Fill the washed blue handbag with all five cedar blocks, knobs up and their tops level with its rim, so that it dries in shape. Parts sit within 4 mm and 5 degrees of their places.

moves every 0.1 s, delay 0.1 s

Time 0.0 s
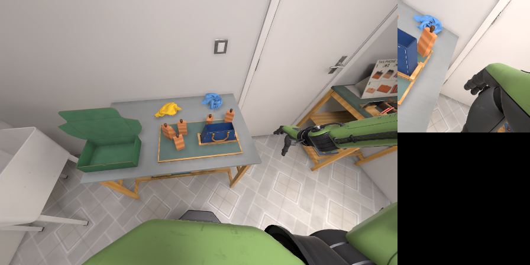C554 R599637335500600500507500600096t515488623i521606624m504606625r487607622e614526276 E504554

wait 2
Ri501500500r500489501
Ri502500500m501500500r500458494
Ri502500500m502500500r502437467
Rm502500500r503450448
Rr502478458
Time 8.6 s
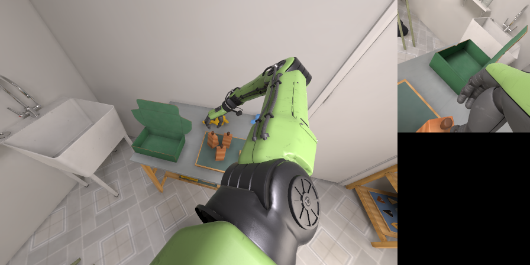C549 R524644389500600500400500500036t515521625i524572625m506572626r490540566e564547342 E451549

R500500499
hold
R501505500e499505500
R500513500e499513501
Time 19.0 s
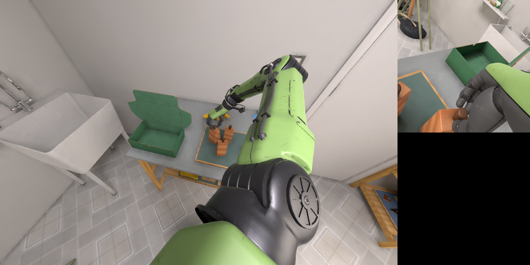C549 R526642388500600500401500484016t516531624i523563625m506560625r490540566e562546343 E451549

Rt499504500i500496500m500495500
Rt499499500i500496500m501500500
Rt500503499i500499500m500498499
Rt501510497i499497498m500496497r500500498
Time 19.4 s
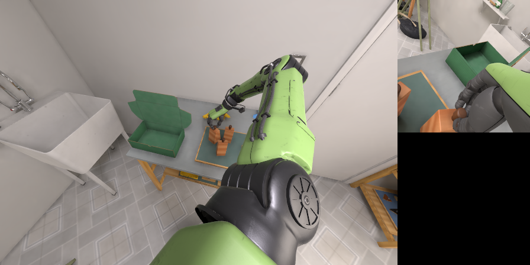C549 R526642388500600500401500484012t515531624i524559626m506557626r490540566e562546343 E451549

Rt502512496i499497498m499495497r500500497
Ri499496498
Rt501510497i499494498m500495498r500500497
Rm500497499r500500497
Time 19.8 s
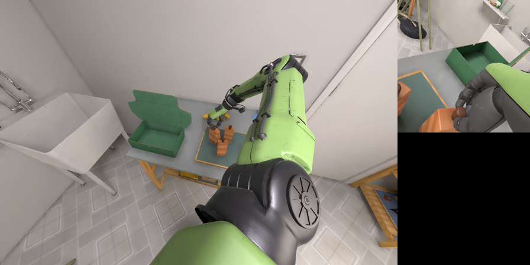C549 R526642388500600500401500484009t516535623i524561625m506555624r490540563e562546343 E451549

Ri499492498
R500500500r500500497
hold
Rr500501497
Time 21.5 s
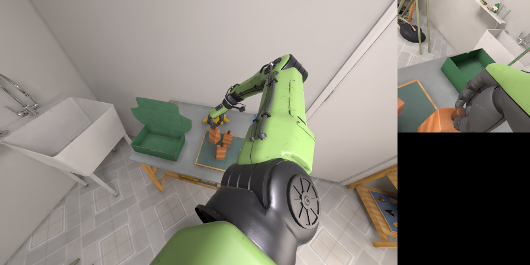C549 R526640388500600499401500483008t516535624i524561625m506554625r490543556e562545343 E451549

R500475498i498489496m500496498e500477500
R500476498e501477500
R500475498e501477500
R500475498e501477500
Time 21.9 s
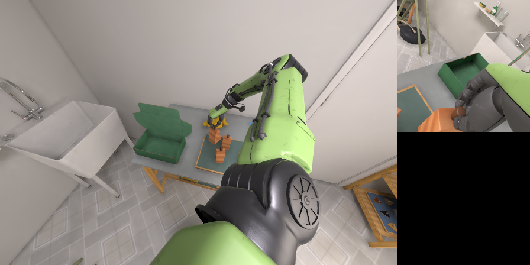C549 R526641388500600499401500483007t516535624i524560625m506554624r490543556e562544343 E451549

R501475499e500477500
R501475499e501477500
R500477498e501478500
R500481498e501478500
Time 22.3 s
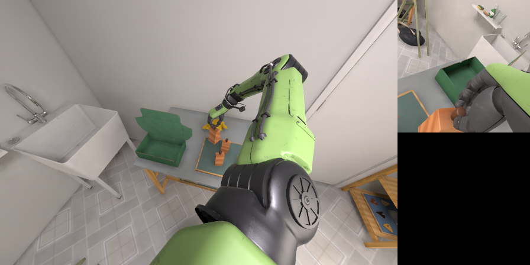C549 R526641388500600499401500483007t516535624i524560625m506554624r490543556e562544343 E451549

R500488498e501485500
hold
hold
Rt502514495i498488496m500497499
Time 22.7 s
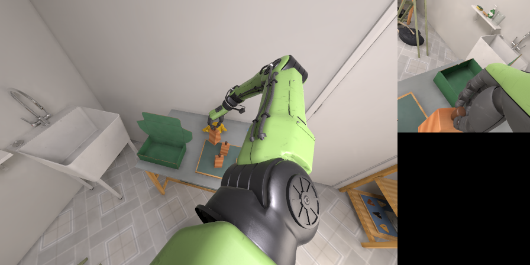C549 R526642387501600500401501484007t516535624i524560625m506554624r490543556e562546343 E451549

hold
hold
B500500499
B500500492
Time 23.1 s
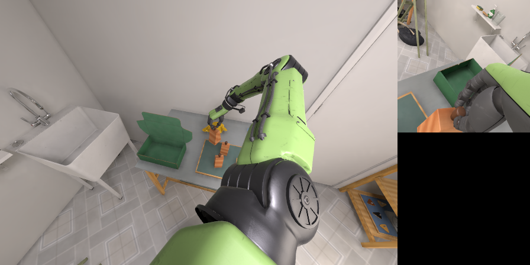C549 R526642388500600500401501484007t516535624i525560626m506554625r490543556e562546343 E451549

B500500479
R501499500 B500500464
B500500451
R503499500 B500500440
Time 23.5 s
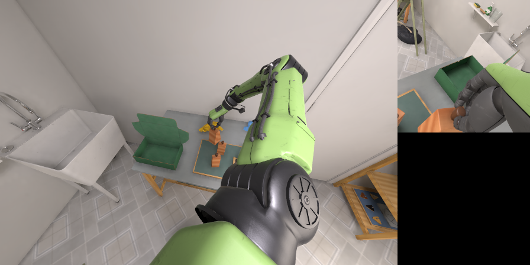C549 R526642388501600500401501484007t516535624i525560626m506554625r490543556e565546342 E451549

B500500432
B500500426
R500500499 B500500423
B500500422
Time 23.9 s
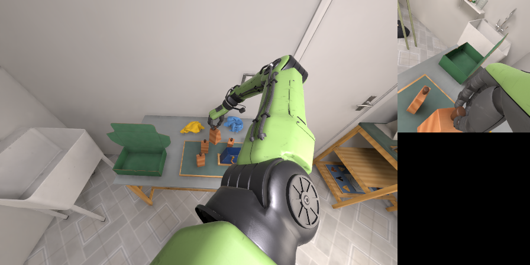C549 R526642388501600500401501484007t516535624i525560626m506554625r490543556e562546343 E451549

Ri497487495m500498499 B500500425
B500500430
B500500439
B500500448
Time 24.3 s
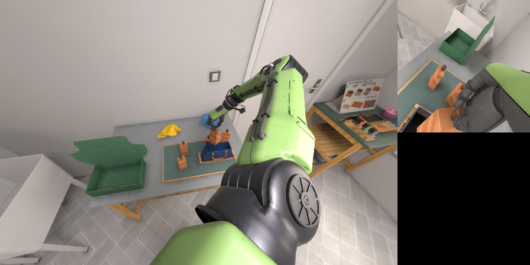C549 R526642388500600500401500484007t515535624i525560625m506554625r490543556e564546342 E451549

R498499500 B500500461
R498499500 B500500474
R497499500 B500500489
hold
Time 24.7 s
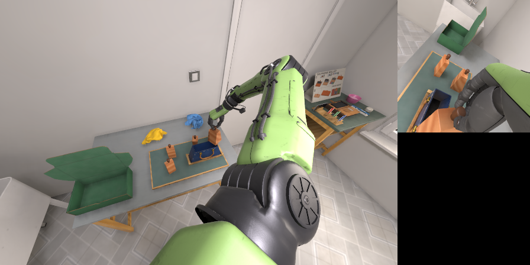C549 R526642388500600500401500484007t515535624i525560625m506554625r490543556e562546343 E451549

R497499500
hold
hold
hold
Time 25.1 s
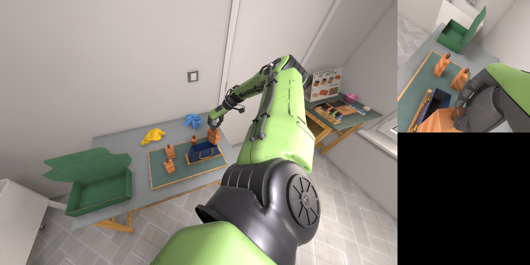C549 R526642388501600500401501484007t515535624i525560625m506554625r490543556e562546343 E451549

R496499501498506499500
R491500502497513498500t503514495m501498500
R488500503496516498500
R488500503496516498500
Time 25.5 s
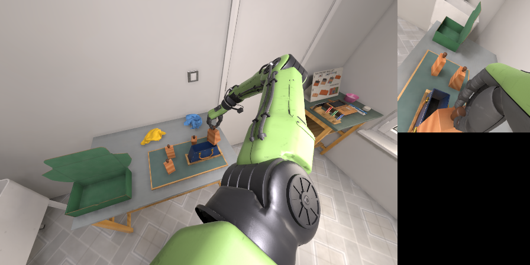C549 R524642388502600497400502495007t516535624i525560625m506554625r490543556e561545343 E451549

R488499502496515498500
R488499503496515497500
R488500503495515497500
R488500503496515496500
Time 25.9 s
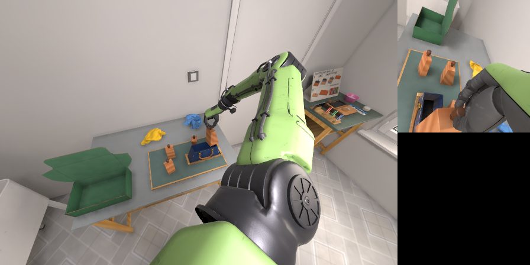C549 R518642389504599489402507520008t516535624i525560625m507554625r490543556e559543344 E451549

R490500502497511497500
R493500501498507498500
hold
R499500501499501500500
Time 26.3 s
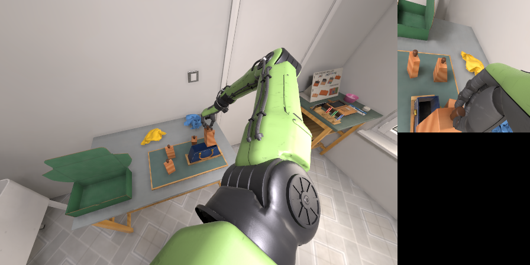C549 R515643390506599485406511531008t516535624i525560625m507554625r490543556e556542345 E451549

hold
hold
hold
R500499499
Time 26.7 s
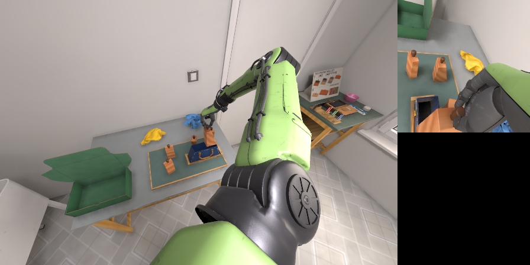C549 R515642390506599484406511531008t516535624i525560625m507554625r490543556e556542345 E451549

R500501499
R500508499e501508500
R500516500e500516500
R500520501e500521500
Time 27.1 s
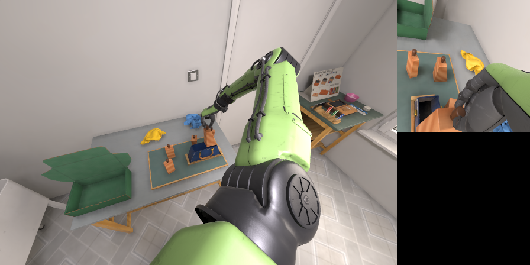C549 R516643390506599484406511531008t516535624i525560625m507554625r490543556e556542346 E451549

R499516501e500517500
R499509500e500510500
hold
hold
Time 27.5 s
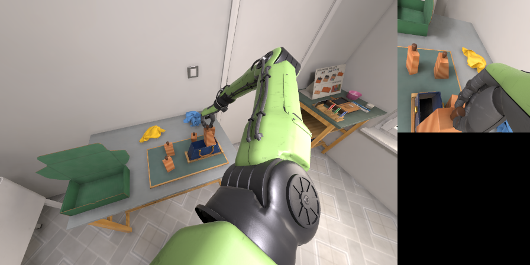C549 R515642390506599484405511531008t516535624i525560625m507554625r490543556e556542345 E451549

R499499501502500500500
R498500503504499499500
R498500505505499500500
R499500504505499500500
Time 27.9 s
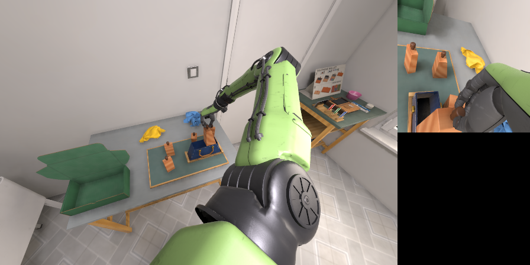C549 R515643392506599490405509531008t516535624i525560625m507554625r490543556e556542345 E451549

R501501501
R502503498502500500500
R502504497
R502504497
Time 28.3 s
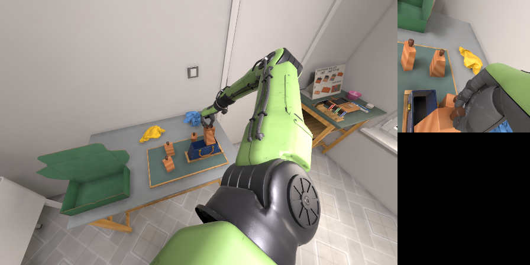C549 R515644391506600492405508530008t516535624i525560625m507554625r490543556e558542345 E451549

R504504494498500501500
R507505491496500501500
R507506492
R505507494501500500500
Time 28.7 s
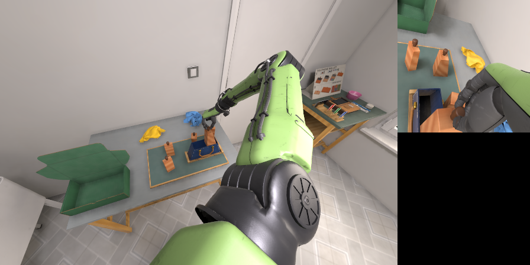C549 R518646389505599489405508530008t516534624i525560625m507554625r490543556e560544344 E451549

R503510496506500501500
R503512496509500501500
R504513496511500501500
R504512496512500502500t503514495m500499499
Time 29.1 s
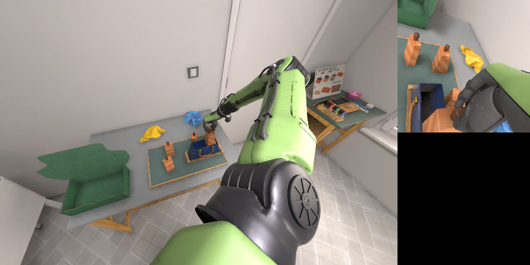C549 R519651387504600500405503531008t516535624i525560625m507554625r490543556e566547342 E451549

R502507497508500501500
hold
R499500500501500500500
hold
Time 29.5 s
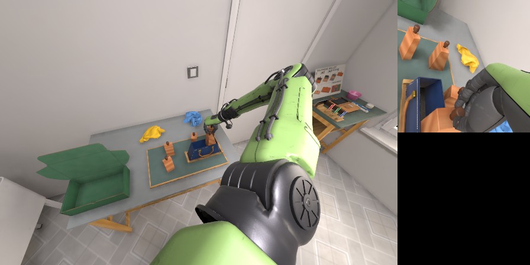C549 R520653387502600508405500531008t516535624i525560625m507554625r490543556e569550340 E451549

hold
hold
hold
R500501500
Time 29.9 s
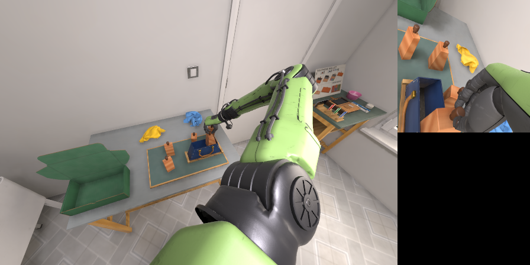C549 R520653387502600508405500531008t516535624i525560625m507554625r490543556e569550340 E451549

R499508500e500508500
R499517500e500517500
R500524500e500523500
R500528501e500524500
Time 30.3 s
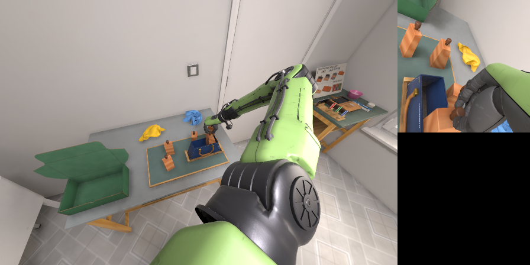C549 R520653387502600508405500531008t516535624i525560625m507554625r490543556e570550340 E451549

R499528501e501524500
R498525501e500523500
R498520501e499522500
R499512501e499514501
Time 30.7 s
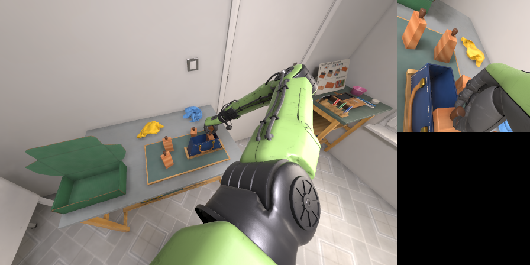C549 R520653387503600508405500531008t516535624i525560625m507554625r490543556e570550340 E451549

hold
hold
hold
hold
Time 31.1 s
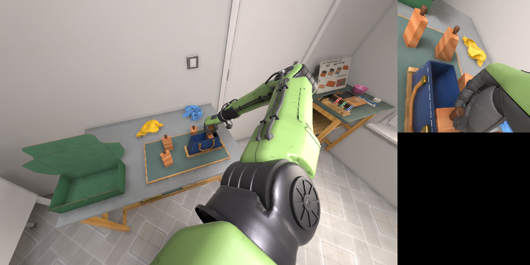C549 R520653387502600508405500531008t516535624i525560625m507554625r490543556e569550340 E451549

R503500501
R508501503500500501500
R511501504
R511500504499500501500
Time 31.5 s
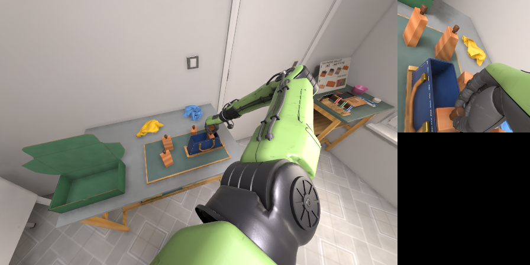C549 R523653388501600508405499531008t516535624i525560625m507554625r490543556e571551339 E451549

R509500503
R508501502
R506501502500501500500
R504501501501501500500
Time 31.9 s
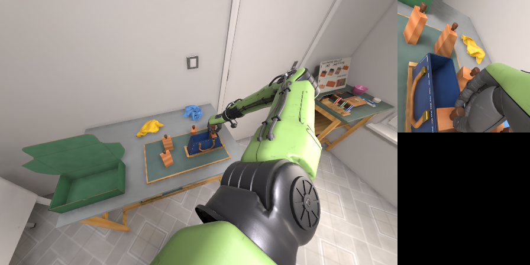C549 R526654389501600507405499531008t516535624i525560625m507554625r490543556e572552338 E451549

R502501500501501500500
R501501500501501500500
hold
R500500500
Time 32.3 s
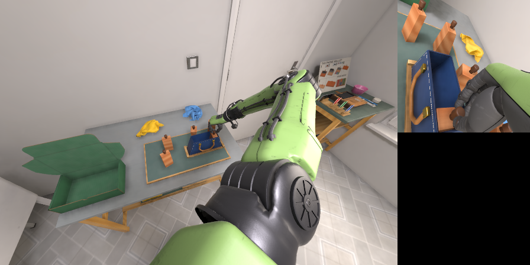C549 R527654389501600508405498532008t516535624i525560625m507554625r490543556e573553337 E451549

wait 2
R500501500
R500502500
R500502500
hold
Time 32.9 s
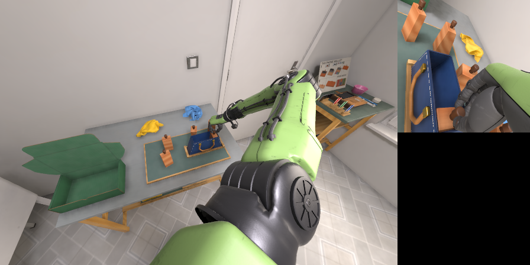C549 R527654390501600508405498532008t516535624i525560625m507554625r490543556e573553338 E451549

hold
Rt502508498i498493498
Rt500501500i500499500m500499500
Rt500499500i500501500m500501500
Rt500498500i500502500m500503500
R500500499499499500500t500497500i500503500m500505500
R500498499t500494500i500506500m500510500r500499502
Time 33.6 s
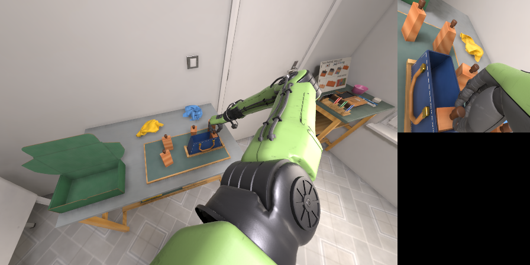C549 R527654389501600507405498532013t516532624i525563626m507557625r490543556e573553337 E451549

R500494500498497501500t500489500i499511499m500516500r500499505
R500491501496496502500t499492500i499508499m500513500r500497506
R500487501494495503500t499495500i499504500r500498506
R498485501492497503500r500499505
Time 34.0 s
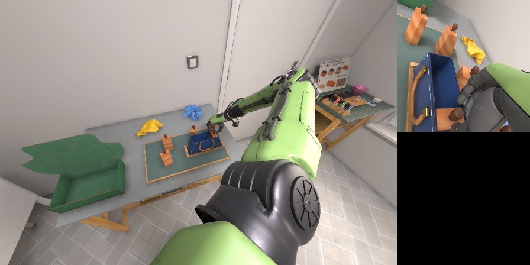C549 R527652390498600503404498528034t516523624i524572625m507571625r490541561e571552339 E451549

R483481502489502501500
R466478502487507497500r500500502
R453480500490508494500
R448483498495508492500r500500501
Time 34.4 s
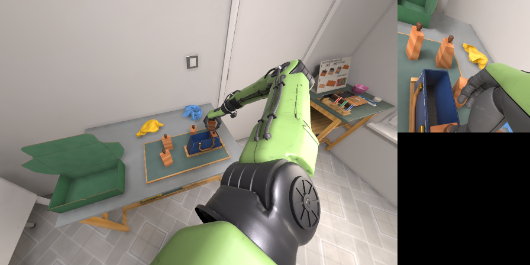C549 R517643390499599488405503532036t515522624i524572625m507573625r490540565e560543344 E451549

R447487496500508492500
R447490496503508493500
R446491496505510494500
R447492497507512495500
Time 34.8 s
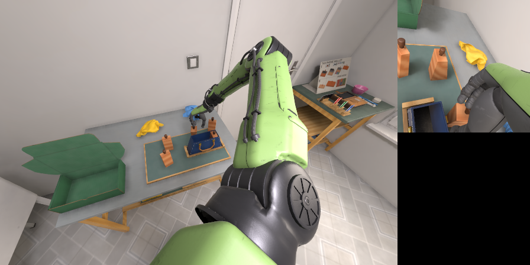C549 R496638389508599487411513543036t515521624i524572625m507573625r490540566e540532348 E451549

R449493497508516498500
R454495496509519502500
R467497496508521506500
R481499498506521509500
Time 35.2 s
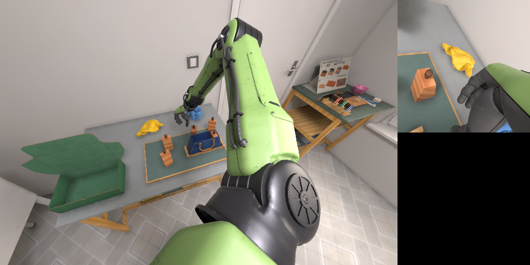C549 R476636388508600497424508564036t515521624i524572625m507573625r490540566e521526347 E451549

R492498499503514507500
R498498500
hold
hold
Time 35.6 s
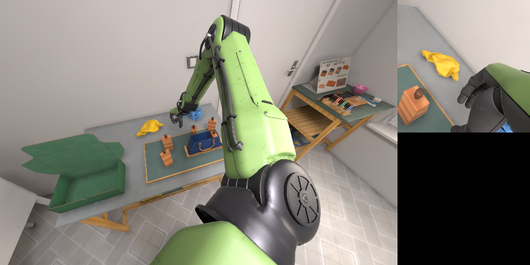C549 R471636388500600500435500576036t515521624i524572625m507573625r490540566e519526347 E451549

B500500501
B500500511
B500500528
R498500499 B500500542
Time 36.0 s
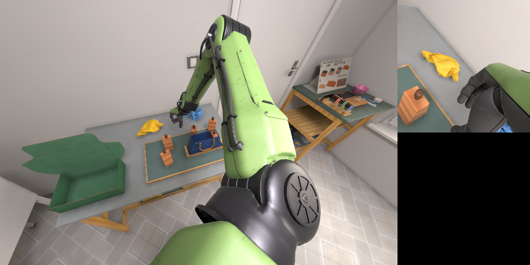C549 R471636388500600500435500576036t515521624i524572625m507573625r490540566e517526347 E451549

B500500544
B500500533
hold
R503500500
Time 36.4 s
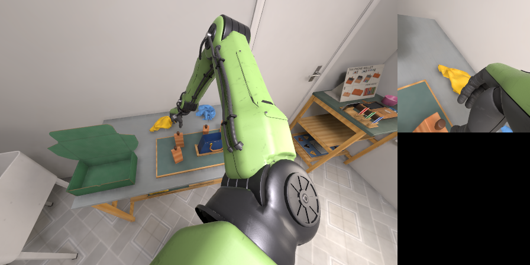C549 R472636388500600500435500576036t515521624i524572625m507573625r490540566e520526347 E451549

hold
hold
R499499500
hold
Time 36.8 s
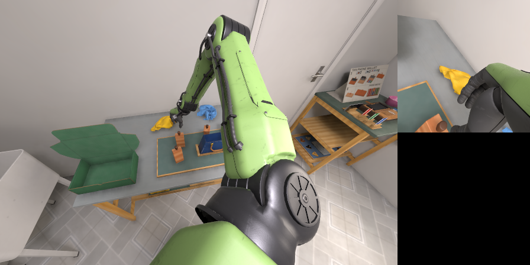C549 R471636388500600500435500576036t515521624i524572625m507573625r490540566e519526347 E451549

hold
hold
R500501500
R500506500e500506500
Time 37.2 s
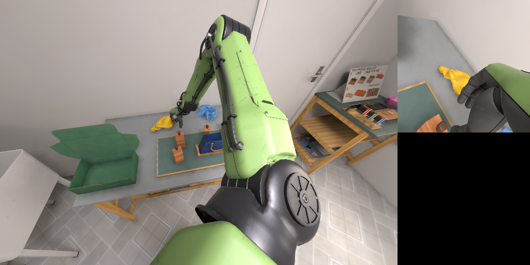C549 R471636388500600500435500576036t515521624i524572625m507573625r490540566e519526347 E451549

R499514500e501514500
R500523500e499522500
R500528500e496526500
R500528500e496526500
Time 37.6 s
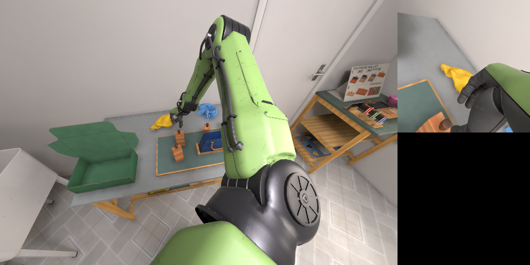C549 R472637388500600500435500576036t515521624i524572625m507573625r490540566e519528347 E451549

R499526500e497524500
R499522500e500523500
R500516500e505519500
R500508500e505510500
